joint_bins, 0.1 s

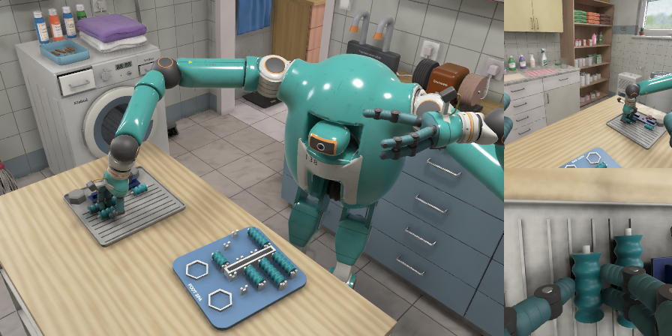R joints 82 79 -84 82 -103 72 -44, 528 -512 29, 10 -32 -94, -34 -90 27, 20, tips 0 -19 145, 12 18 146, -12 19 147. L joints 47 66 14 120 110 -54 79, 444 175 453, 46 -88 -7, -89 -46 -3, 126, tips 0 75 145, 12 -74 147, -12 -74 147. Torso joints 463. Base. Camera 1205 297 855, -73 -38 -56, -47 88 3

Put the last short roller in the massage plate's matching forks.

130 130 129 129 129 131 127 10 128 128 128 128 128 128 128 128 128 128 128 128 128 128 128 128 255 128 128 128 128 128 128 128 128 128 128 128 128 128
